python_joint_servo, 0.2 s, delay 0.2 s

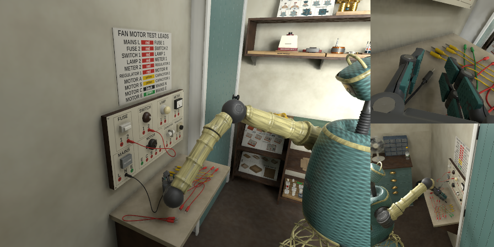R joints 113 -10 38 77 -94 -105 -37, 847 -21 832, 29 -91 -29, -95 -31 0, 38. Torso joints 481. Base. Camera 616 921 1500, 15 -93 -34, -99 -17 2
arm.servo_j([1.965, -0.167, 0.659, 1.339, -1.637, -1.829, -0.648])
arm.gripper.move(0.038)
torso.move(0.481)
base.move(0.000, 0.000, 0.000)

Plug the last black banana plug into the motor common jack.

arm.servo_j([1.944, -0.160, 0.633, 1.335, -1.647, -1.803, -0.638])
arm.gripper.move(0.032)
